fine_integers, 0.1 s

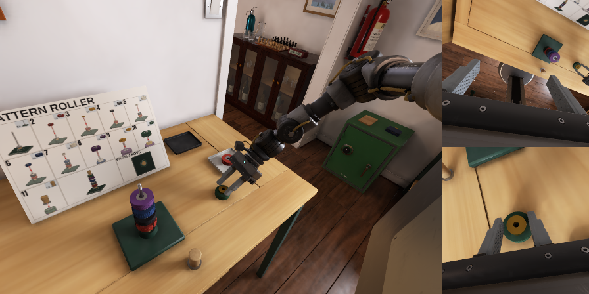R 459 -322 37, 25 70 -67, 94 -34 0, 39. L 571 158 513, 0 0 -100, 0 -100 0, 110. Camera 205 89 582, 45 -64 -62, -76 -64 11
45862,-32218,3701,-20522,-14352,-9183,3943,57074,15792,51311,-31413,-13,21,11000

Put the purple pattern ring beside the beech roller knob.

45825,-32319,4079,-20519,-14349,-9189,6943,57078,15795,51308,-31416,-22,23,11000
